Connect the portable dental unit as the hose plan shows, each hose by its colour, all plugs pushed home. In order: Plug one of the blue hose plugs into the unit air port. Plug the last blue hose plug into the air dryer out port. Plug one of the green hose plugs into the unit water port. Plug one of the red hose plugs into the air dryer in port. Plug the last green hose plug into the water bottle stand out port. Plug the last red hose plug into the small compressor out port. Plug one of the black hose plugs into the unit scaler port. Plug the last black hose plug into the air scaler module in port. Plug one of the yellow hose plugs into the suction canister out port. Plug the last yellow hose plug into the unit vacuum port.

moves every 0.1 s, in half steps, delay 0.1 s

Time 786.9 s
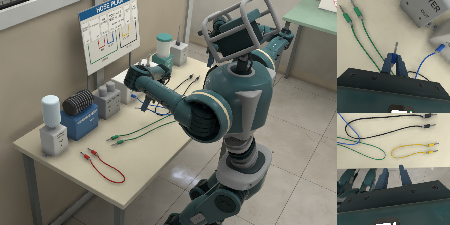C535 R580740701495600502534500594030e657694693 L501777649466594502506500600014e496696582

L469508518501538502500
L461512518501538502500
L456516522500538500500
L455522523500534500500
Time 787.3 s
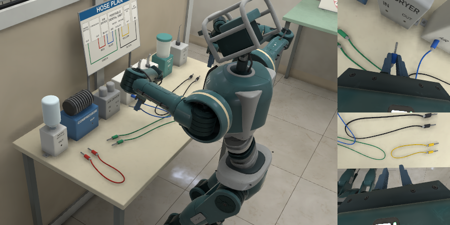C535 R580740701495600502534500594030e657694693 L493779653467594512535500594014e493697579

L456524522500528500500
L466518515500520500500
L477512509500512500500
L489506505500506500500
